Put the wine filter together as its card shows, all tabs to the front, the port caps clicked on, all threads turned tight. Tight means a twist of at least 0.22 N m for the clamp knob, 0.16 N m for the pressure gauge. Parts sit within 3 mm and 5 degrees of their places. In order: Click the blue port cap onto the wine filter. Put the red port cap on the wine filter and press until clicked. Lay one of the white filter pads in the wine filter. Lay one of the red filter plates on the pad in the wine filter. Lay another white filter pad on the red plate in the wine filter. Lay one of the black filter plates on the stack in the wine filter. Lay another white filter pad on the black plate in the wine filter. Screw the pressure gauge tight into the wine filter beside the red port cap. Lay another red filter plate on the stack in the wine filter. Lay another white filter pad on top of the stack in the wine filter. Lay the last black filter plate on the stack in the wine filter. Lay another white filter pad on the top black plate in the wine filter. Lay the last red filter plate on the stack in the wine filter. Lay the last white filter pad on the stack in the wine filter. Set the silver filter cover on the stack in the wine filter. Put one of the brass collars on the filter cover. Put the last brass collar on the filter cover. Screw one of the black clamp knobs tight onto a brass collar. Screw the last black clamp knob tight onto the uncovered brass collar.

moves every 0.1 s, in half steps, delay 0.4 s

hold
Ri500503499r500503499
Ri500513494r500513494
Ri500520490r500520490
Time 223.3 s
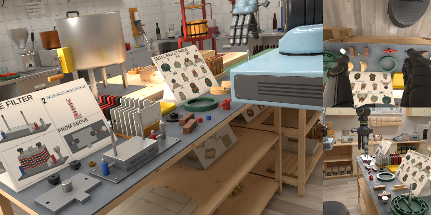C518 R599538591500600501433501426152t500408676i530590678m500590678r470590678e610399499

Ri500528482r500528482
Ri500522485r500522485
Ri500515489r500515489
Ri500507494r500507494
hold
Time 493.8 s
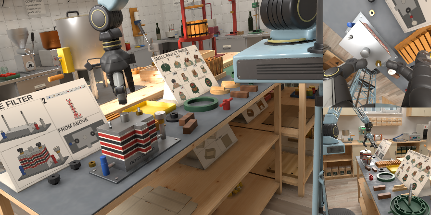C518 R457565493504600500497500600048t500462660i530614666m500533660r470618663e528412463

R456612486502522498500i500502498
R477622494500512500500
R482618497500508502500i500502498r500502498
R488604498500506502500r500502498
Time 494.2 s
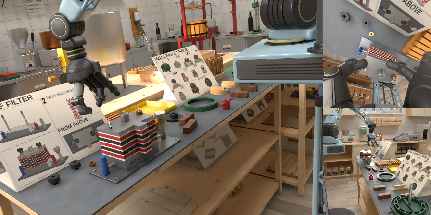C518 R433569485511599500535496594048t500463658i530623659m500534660r470624657e513430452

R493584497
R498558500500502502500i500503497
R500538502r500503497
R502518502
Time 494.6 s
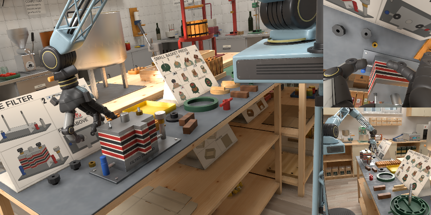C518 R426592483513599500546494589048t500463658i530623659m500534660r470623659e500449450

hold
hold
hold
hold
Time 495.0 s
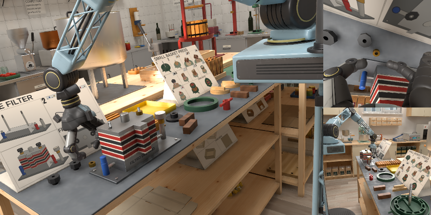C518 R424605483512599500547494588048t500463658i530622659m500534660r470623659e495458450

R498514500t500501500i500502498m500499500r500502498
R498530502t500505500m500495500
R497542504t500508500m500492500
R497544504t500511500i500503497m500489500
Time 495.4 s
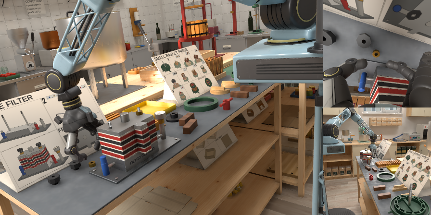C518 R425606483512599500547494588048t500463658i530622659m500534660r470623659e495458450

R500536502t500510500m500489500e490528498
R500524500t500511500m500488500e494518497
R502512500t500509500m500493500e498508498
Rt500508500m500495500e500502500
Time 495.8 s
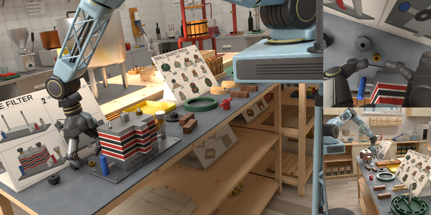C518 R424612483512599500547494588038t500468658i530621660m500529660r470622660e493462451

Rt500496499m500497498
Rt500497498i500501499m500493496r500500499
Rt500499497i500496503m500490494r500496504
Ri500493506m500492496r500493506
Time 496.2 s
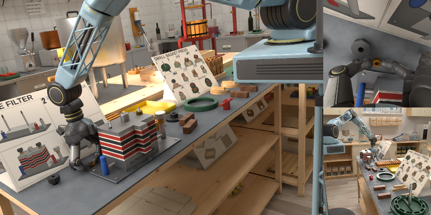C518 R424616483512599500547494588018t500478659i530621661m500519661r470622660e492466451

Rt500505498i500493505m500492497r500493506
Rt500506498i500494504m500493498r500493505
Rr500494504
Ri500492505m500492497
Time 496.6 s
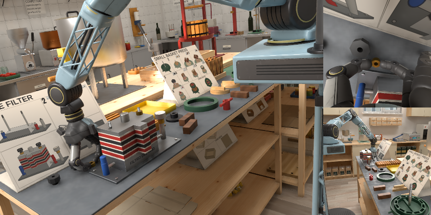C518 R424617483512599500547494588018t500475657i530618662m500517659r470619662e492466451

hold
Ri500492505r500502498
Ri500492505
hold
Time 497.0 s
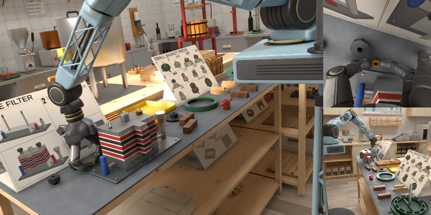C518 R424616483512599501547494588017t500476657i530613667m500516660r470607671e492466450

R500498500
R500480498i500492505
R500458498
R500430490498494502500i500493504
R503412474498482502500
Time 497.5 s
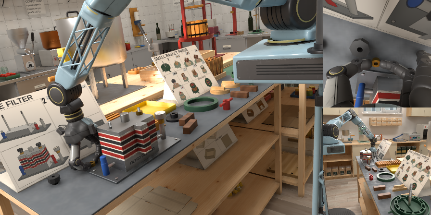C518 R424616483512599501547493588017t500476657i530610668m500516660r470603673e492466450

R506408438498462502500
R509414408497440504500i500497501
R518414395499422504500
R528412406501412504500e568422466
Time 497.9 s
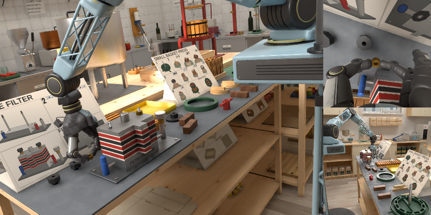C518 R424609482512599501546494589017t500476657i530603673m500516660r470602674e495460450

R545410443502410502500i500497501e570412487
R559410487502410500500e570402515
R572416530502414498500e569400542
R577424557502422498500e567404555
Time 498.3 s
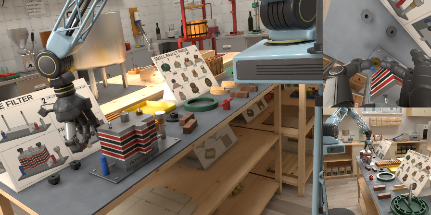C518 R426588464507600504501496600017t500476657i530598675m500516660r470602674e505445445

R571444564503436496500
R560466558505448497500
R541496540503466496500
R519516520502484498500
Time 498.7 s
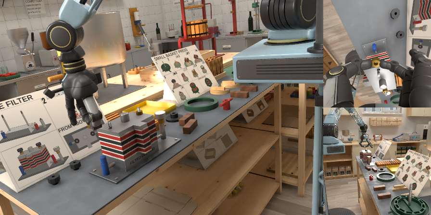C518 R439571463502600509442494581017t500476657i530596676m500516660r470602674e520425446

R503520507
R500512502
hold
hold
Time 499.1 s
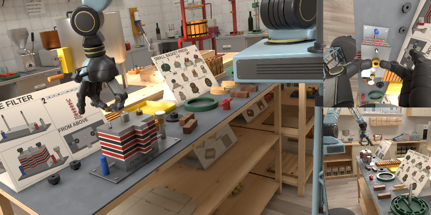C518 R450565473500599511419493558017t500476657i530595676m500516660r470602674e529413456

R500500500
hold
hold
hold
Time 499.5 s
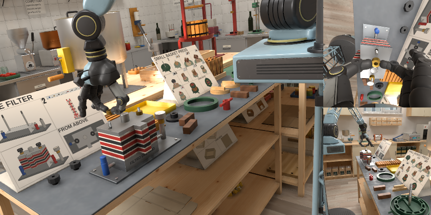C518 R450568473500599512419493558017t500476657i530595676m500516660r470602674e528414456

R494510497497500495500
R489522492496500491500
R489526492496500491500
R493518493
R498508498498500498500
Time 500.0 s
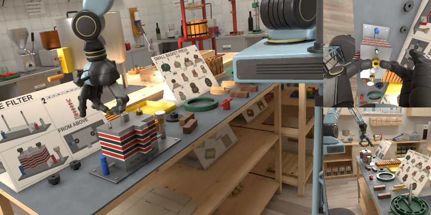C518 R450568473500599512419493558017t500476657i530595676m500516660r470602674e528414456

R500502502498500500500
hold
hold
R500498498
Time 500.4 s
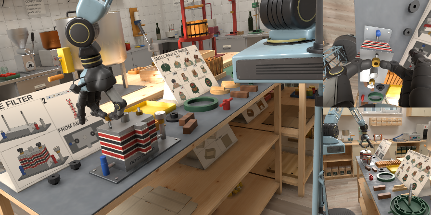C518 R448572472505599510419499558017t500476657i530595676m500516660r470602674e523418456

hold
hold
R500498500
hold
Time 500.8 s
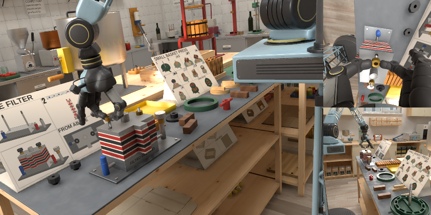C518 R448573472506599509419499558017t500476657i530595676m500516660r470602674e522418457

hold
hold
R500502500
R500506500
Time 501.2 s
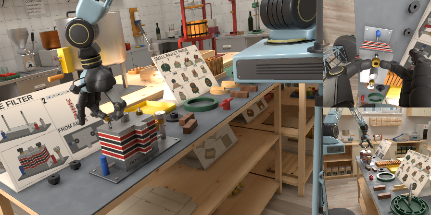C518 R448572472505599509419499558017t500476657i530595676m500516660r470602674e522418457

R502510500
R502512500
R502512500
R500512500
R500512500
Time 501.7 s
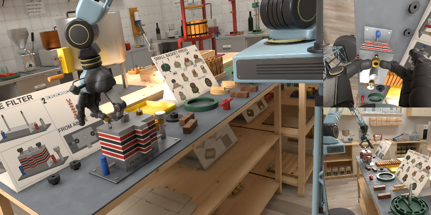C518 R448573472505599509419499558017t500476657i530595676m500516660r470602674e522418457

R500512500
R500512500
R500512500
R500512500
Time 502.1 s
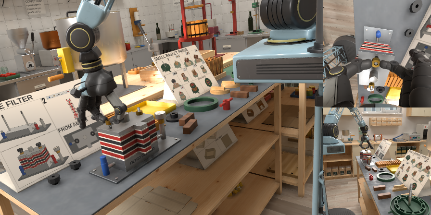C518 R448576472505599509419499558017t500476657i530595676m500516660r470602674e521420457

R500512500
R500512502
R500510502
R500500500
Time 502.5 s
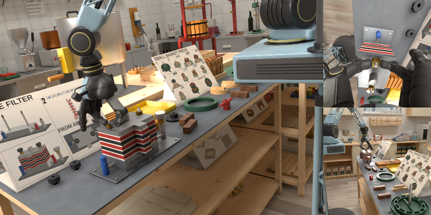C518 R448578472506599509419499558017t500476657i530595676m500516660r470602674e519421456

R500498500
hold
hold
hold
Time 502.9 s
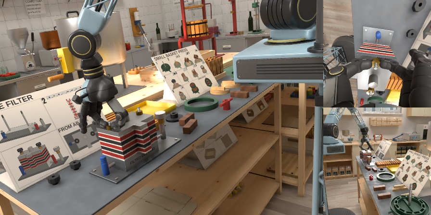C518 R448580472505599509419499558017t500476657i530595676m500516659r470602674e518422456

hold
Ri500499500r500504498
R500498500t500502500m500496499r500503499
Rt500499500i500501500m500499500r500501500
R500496500i500501500m500501500r500498501
R500496500t500499499
R500494500t500499499m500501499r500498501
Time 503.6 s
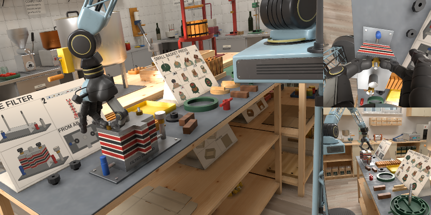C518 R448580472505599509419499558017t500476657i530595676m500516660r470602674e518422456

R500482500t500498500i500505497m500503500r500503498
R500468500t500495500i500509495m500508500r500507495
R502456500t500492501i500517490m500511500r500515490
R502454500i500516490m500510500r500515490
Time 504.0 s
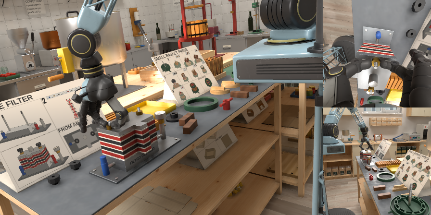C518 R448579472505599509419499558020t500474658i530596676m500517660r470602674e518422456

R502462500t500496501i500514491r500514490
R500472500t500499500i500511492
Ri500509494r500505495
Rt500501500i500507495m500501500r500504496
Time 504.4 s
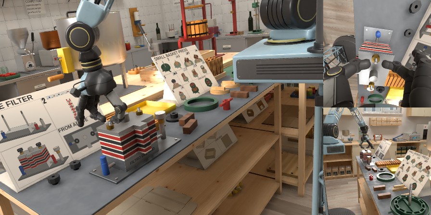C518 R447575472505599509419499558027t500472657i530602673m500522660r470605671e522419457

R500500500
Rr500503498
Ri500501499
hold
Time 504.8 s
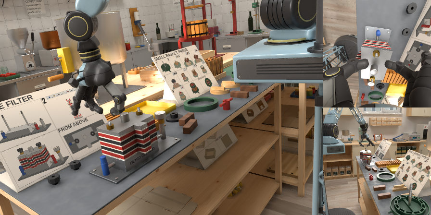C518 R448567472505599509419499558040t500467658i530620661m500530660r470621660e525416458

R500500502
hold
hold
R502500500
hold
